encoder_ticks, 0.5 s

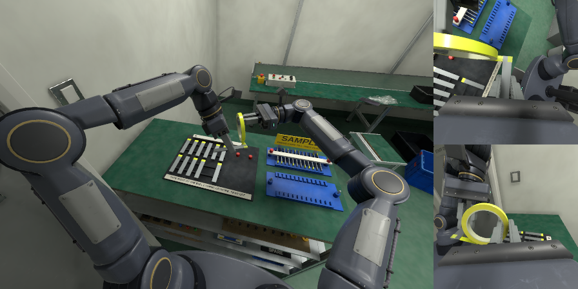R joints 16 66 68 55 7 77 -78, 546 53 286, -33 94 -11, 95 32 -5, 12. L joints 7 18 34 85 1 81 -42, 417 63 268, -11 -49 -86, -91 -29 28, 19. Torso joints 498. Base. Camera 53 20 636, 69 17 -70, 24 -97 0
2228,2804,2824,2678,2123,2923,1165,12,2131,2257,2435,3016,2063,2970,1567,19,498,0,0,2048

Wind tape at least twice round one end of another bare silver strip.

2400,2778,2698,2945,2218,2846,1465,0,2084,2234,2440,3028,2006,2909,1600,0,498,0,0,2048
